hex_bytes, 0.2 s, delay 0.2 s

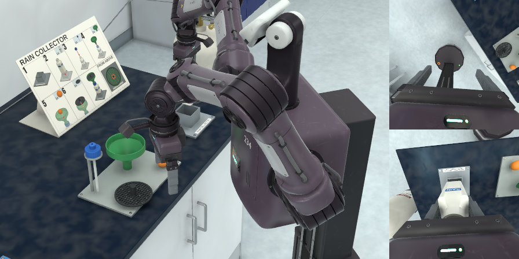R -34 1116 1949, 0 100 0, -48 0 -88, 59. L -73 939 1179, 0 100 0, -29 0 96, 110. Base. Camera 1319, 0 57 82, 100 1 0

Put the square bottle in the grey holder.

8028228A38008008008BA800800800800800800000800800800
